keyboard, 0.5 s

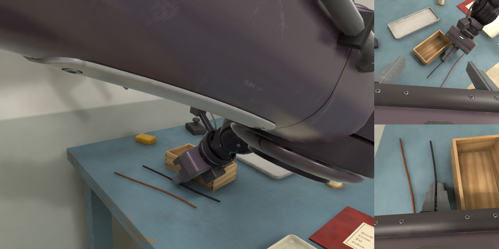R -1 330 600, -49 73 48, 70 0 72, 2. L -109 124 650, 75 67 -2, -3 0 -100, 110. Camera 345, 2 33 94, 100 -5 0

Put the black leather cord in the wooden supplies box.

R> r37 w1 x2 L> f1 w1
